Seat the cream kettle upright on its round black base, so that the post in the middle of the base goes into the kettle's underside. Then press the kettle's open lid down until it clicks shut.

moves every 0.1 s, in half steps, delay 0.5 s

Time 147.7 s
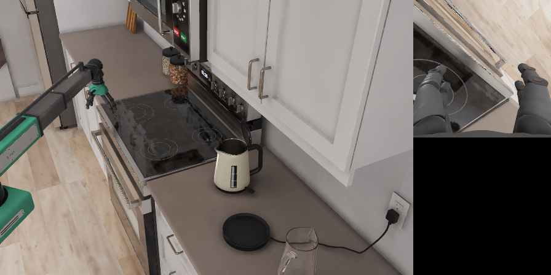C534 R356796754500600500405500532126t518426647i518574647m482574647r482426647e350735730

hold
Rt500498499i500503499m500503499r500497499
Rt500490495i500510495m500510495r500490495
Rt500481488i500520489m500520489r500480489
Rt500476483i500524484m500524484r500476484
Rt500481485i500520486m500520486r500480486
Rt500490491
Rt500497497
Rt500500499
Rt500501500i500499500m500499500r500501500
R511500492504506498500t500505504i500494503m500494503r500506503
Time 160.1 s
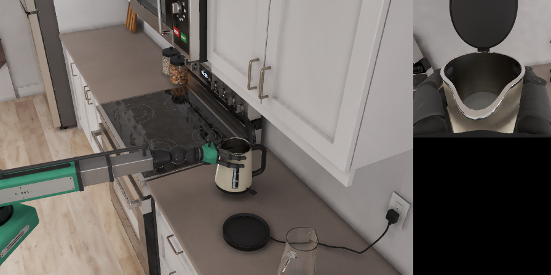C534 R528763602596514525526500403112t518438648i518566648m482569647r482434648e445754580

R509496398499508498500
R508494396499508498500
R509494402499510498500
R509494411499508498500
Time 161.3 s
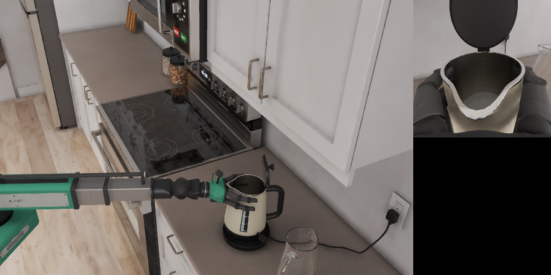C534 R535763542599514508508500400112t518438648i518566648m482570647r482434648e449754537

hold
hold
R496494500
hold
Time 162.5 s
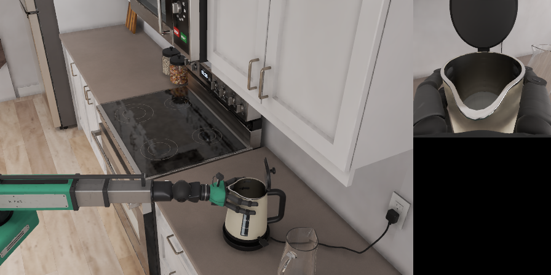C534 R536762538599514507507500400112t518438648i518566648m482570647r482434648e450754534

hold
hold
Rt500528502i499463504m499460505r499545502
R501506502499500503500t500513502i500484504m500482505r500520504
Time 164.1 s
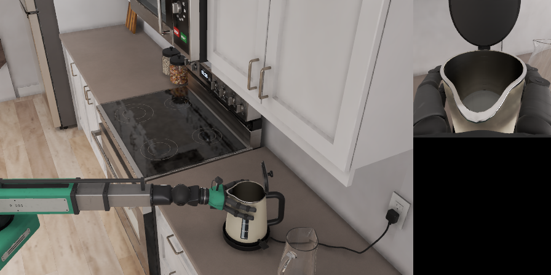C534 R535767538599514507507500400126t519425646i518577645m482578644r482425645e449759534

R483500498
hold
hold
hold
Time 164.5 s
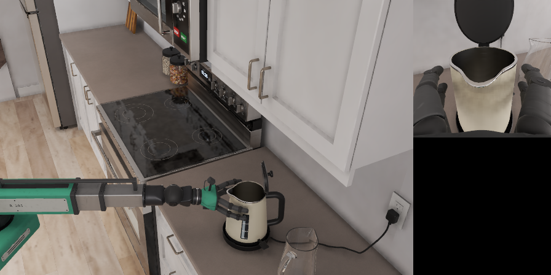C534 R528767538599514507507500400126t519422644i518579644m482579644r482421644e443759533

hold
hold
R502500499
hold
hold
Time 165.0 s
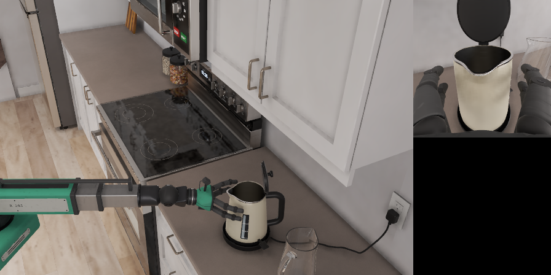C534 R524767537599514507507500400126t519423644i518578644m482579644r482422644e439759533

hold
R500498500
R500488500e500490500
R500476500e500476500
R500464500e500464500
R500454500e500460500
R500446500e500456500
R500444500e500456500
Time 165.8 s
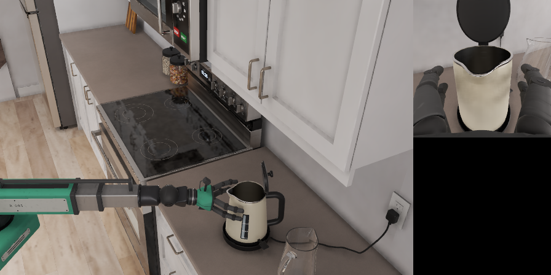C534 R525767537599514507507500400126t519423644i518578644m482579644r482422644e439759533

R500446500e500458500
R500450500e500458500
R500454500e500458500
R500452500e500458500
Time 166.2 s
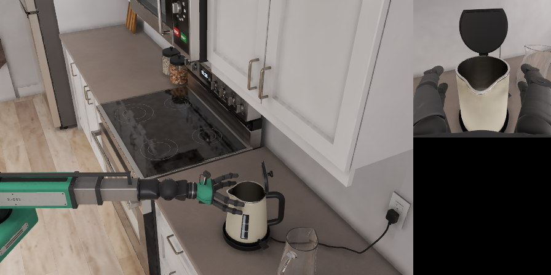C534 R525758537599513507507500400126t519423644i518578644m482579644r482422644e439751533

R500450500e500458500
R500452500e500458500
R500450500e500458500
R500452500e500458500
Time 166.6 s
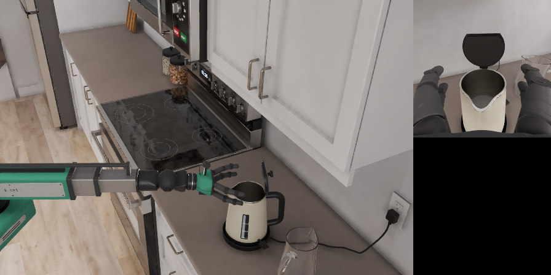C534 R525747537599512507507500400126t519423644i518578644m482579644r482422644e439741533

R500454500e500458500
R501454502e500458500
R501460502e500458500
R500472500e500466500
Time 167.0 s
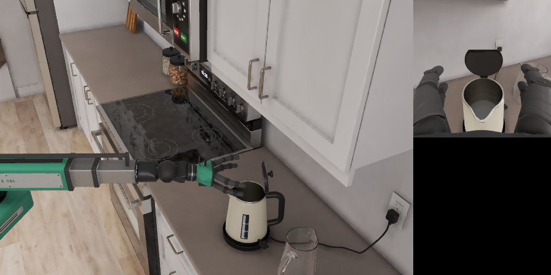C534 R525739537599512507507500400126t519423644i518578644m482579644r482422644e439731533

R500486500e499484498
hold
hold
Rt500505502i500493502m500492502r500507502
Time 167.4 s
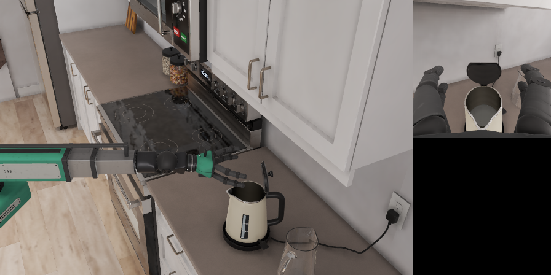C534 R525728537599513507507500400126t519423644i518578644m482579644r482422644e439721533

Ri500490503m500491503r500512504
Rt500519507i500483506m500483506r500517506
Rt500527508i500483505m500483505r500517505
Rt500527507i500483504m500483504r500517504
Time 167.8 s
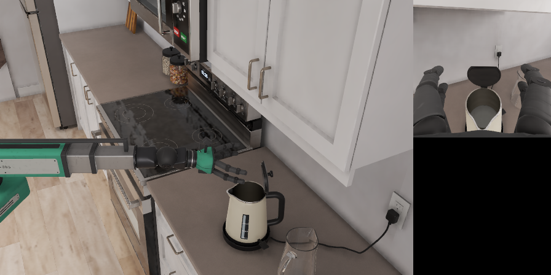C534 R525725537599514507507500400126t519423644i518578644m482579644r482422644e439716533

Rt500528504i500483503m500483503r500517503
Rt500523501i500483502m500483502r500517502
Rt500517499i500483501m500483501r500517501
Rt500510498i500483500m500483500r500517500
Rt500509497i500483499m500483499r500517499
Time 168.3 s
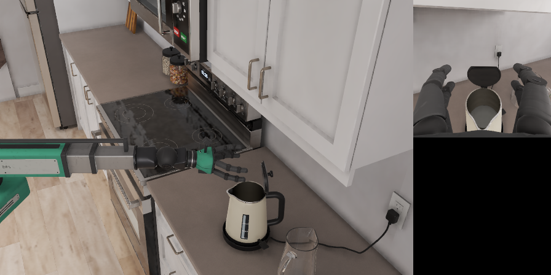C534 R525725537599514507507500400107t519440651i518563649m482564649r482438650e439717533

Rt500510496i500483498m500483498r500517498
Rt500511495i500483497m500483497r500517497
R503498501t500509495i500486497m500485497r500513497
R521492500501500497500i500489496m500488496r500509496
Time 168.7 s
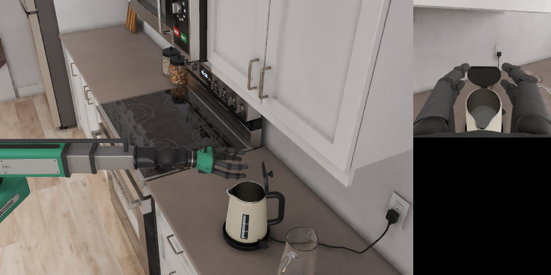C534 R525725537599514507507500400056t519471654i518543652m482543652r482458653e439717533

R544486501501500493500r500506497
R565484504501500493500
R577484504501500493500
R578490501500500496500
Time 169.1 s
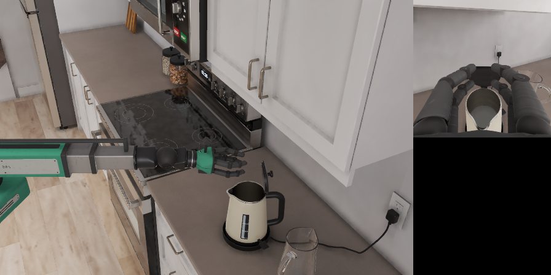C534 R525725537599514507507500400024t519483650i518523651m482523650r482478651e439717533

R571498501
R556502499
R543502500
R536502499501500502500
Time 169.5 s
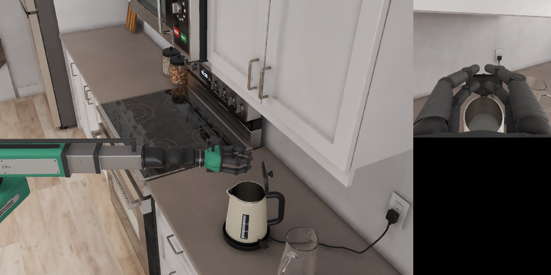C534 R531723538599511507507500400008t519489647i518512647m482512647r482487647e447717533

R530506500499500503500
R516510500498500505500
R501514502499500507500
R484516500499500507500
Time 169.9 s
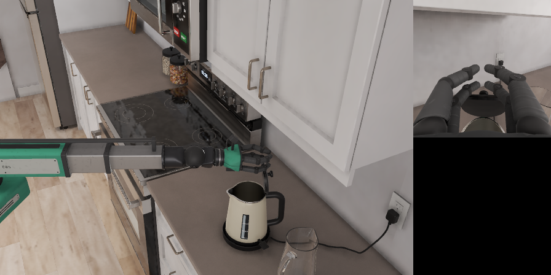C534 R549722538599508507507500400008t519488647i518512647m482512647r482488647e463717534

R473514501499500507500
R469514501501500506500
R468514499499500507500
R463520499498500510500r500501499
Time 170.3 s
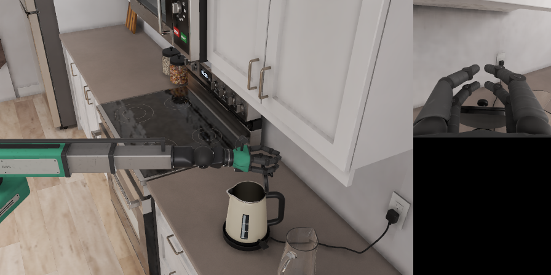C534 R555723538599510507507500400008t519488647i518512647m482512647r482488647e469717534

R459526499499500512500
R457530500499500514500
R457534500498500517500
R464538501499500519500r500499501
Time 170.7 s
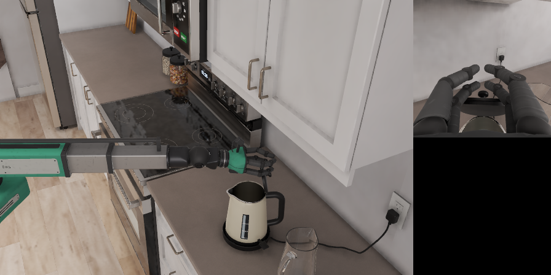C534 R551726538599515507507500400008t519488647i518512647m482512647r482488647e465717534

R471536502499500519500
R480530501499500514500
R488522499499500512500
R495516498500500509500
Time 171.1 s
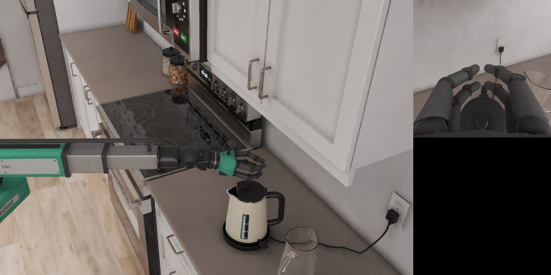C534 R541732538597525507507500400008t519488647i518512647m482511647r482490646e457717534

R496514500499500507500
R498512501499500507500
R498512501501500506500
R500512500501500506500
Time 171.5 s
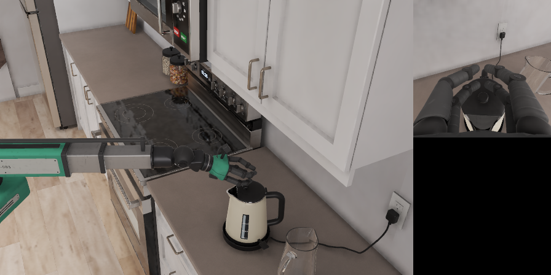C534 R534739538593537506507500400008t519488647i518512647m482511647r482489647e452717534

R500512500498500505500
R502512499498500505500
R503512501499500507500
Rm500500501r500501499
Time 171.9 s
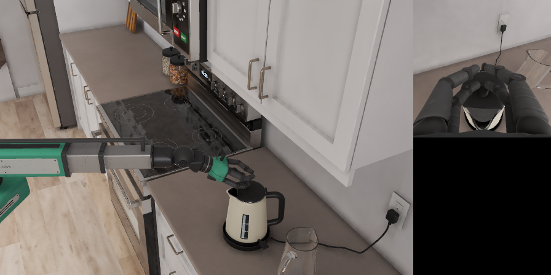C534 R533743538590542506507500400008t519488647i518512647m482511647r482488647e453717534

Rr500502499
Rm500501502r500503499
Rr500504499
R501508502501500502500m500500502
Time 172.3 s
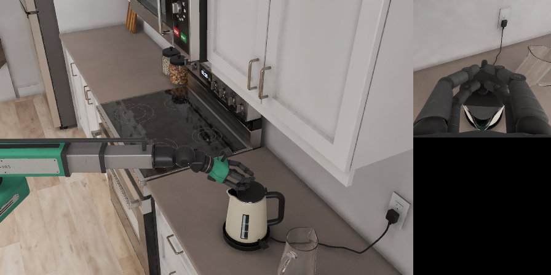C534 R533744538589546506507500400008t519488647i518512647m482511646r482488647e454716534

R496494500502500495500m500500501r500501500
R486476499503500485500t500499500i500501500m500501500r500499500
R474458498504500478500t500497500i500503500m500502499r500497500
R458448498502500474500t500492500i500508500m500507499r500492500
R441450495500500475500t500485500i500515500m500516500r500484500
R425456495501500477500t500479500i500522500m500523500r500478500
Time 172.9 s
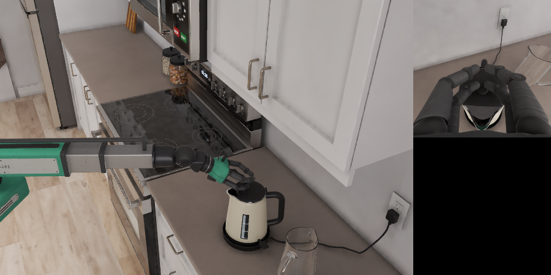C534 R533744538589546506507499400008t519488647i518512647m482511647r482488647e454717534

R413464494502500483500t500475500i500526500m500527500r500473500
R411476495501500488500t500474500i500528500m500528500r500472500
R420484495501500493500t500474500i500528500m500529500r500472500
R432490496500500496500t500473500i500528500m500529500r500472500
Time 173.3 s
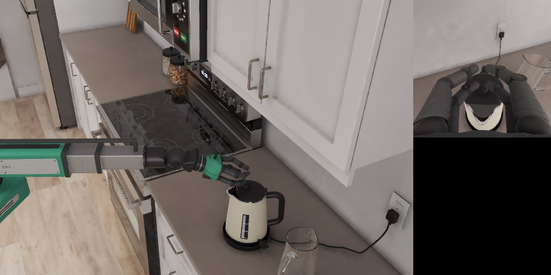C534 R529738538593535507507500400011t519487647i518513647m482512646r482487647e445717534

R450494495t500480500i500523499m500524499r500477499
R465496498501500497500
R481498499t500493499i500506499
R493500499500500500500t500495499
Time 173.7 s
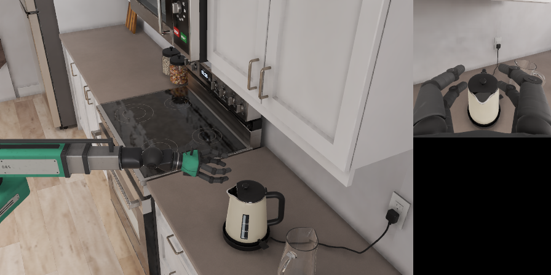C534 R510729537598520507507500400069t519457647i518542647m482541647r482458647e425717532

Rt500498499
hold
Rt500501500
hold
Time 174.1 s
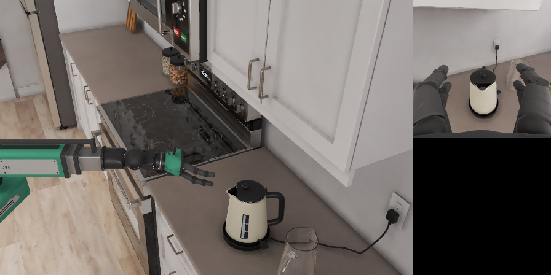C534 R498727536598518507507500400124t519430647i518570647m482571647r482429647e412717532

hold
hold
hold
hold
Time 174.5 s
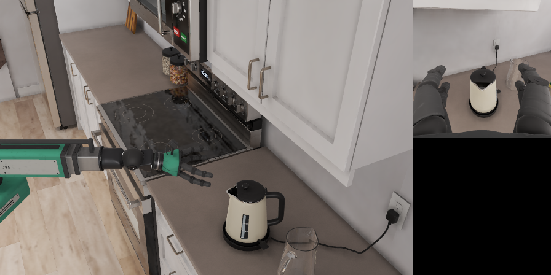C534 R497727536598517507507500400126t519426646i518574646m482574646r482426646e411717532

hold
hold
hold
hold
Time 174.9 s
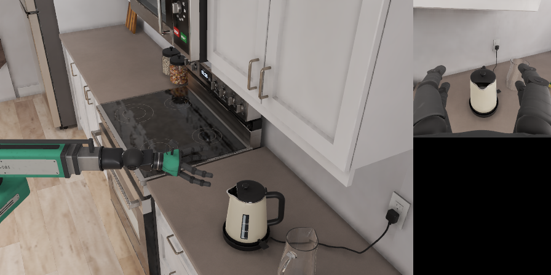C534 R497727536598517507507500400126t519426646i518574646m482574646r482426646e411717532

hold
hold
hold
hold
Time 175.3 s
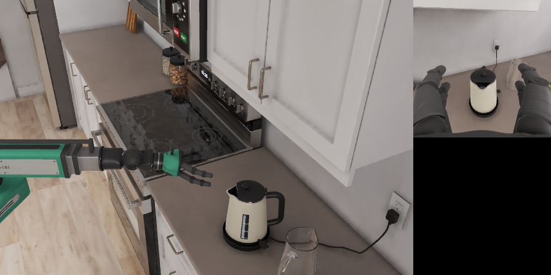C534 R497727536598517507507500400126t519426646i518574646m482574646r482426646e411717532

done
